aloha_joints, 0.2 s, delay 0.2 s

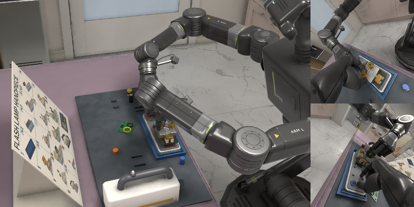R joints 100 67 -86 102 128 -52 -58, 523 -205 54, 5 26 -96, 21 94 26, 4, tips 15 33 125, 16 61 125, 6 44 74, -10 40 66, -21 39 60. L joints 107 6 -78 63 115 -82 -61, 547 -87 100, 0 0 -100, 47 88 0, 11, tips 14 -35 124, 25 -61 126, 6 -60 125, -10 -41 57, -21 -40 52. Torso joints 94. Camera 922 868 950, -28 -75 -60, -94 33 3
[1.871, 0.100, -1.358, 1.106, 2.014, -1.431, -1.060, 0.11, 0.014, -0.035, 0.124, 0.025, -0.061, 0.126, 0.006, -0.060, 0.125, -0.010, -0.041, 0.057, -0.021, -0.040, 0.052, 1.753, 1.164, -1.494, 1.789, 2.237, -0.913, -1.007, 0.04, 0.015, 0.033, 0.125, 0.016, 0.061, 0.125, 0.006, 0.044, 0.074, -0.010, 0.040, 0.066, -0.021, 0.039, 0.060, 0.094]

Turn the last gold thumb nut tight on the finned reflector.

[1.948, -0.155, -1.455, 0.654, 2.150, -1.809, -1.715, 0.00, 0.019, -0.060, 0.113, 0.021, -0.045, 0.120, 0.006, -0.049, 0.120, -0.010, -0.044, 0.055, -0.021, -0.041, 0.051, 1.740, 1.166, -1.500, 1.785, 2.236, -0.907, -1.023, 0.27, 0.011, 0.012, 0.126, 0.016, 0.061, 0.125, 0.006, 0.044, 0.075, -0.010, 0.040, 0.066, -0.021, 0.039, 0.060, 0.093]
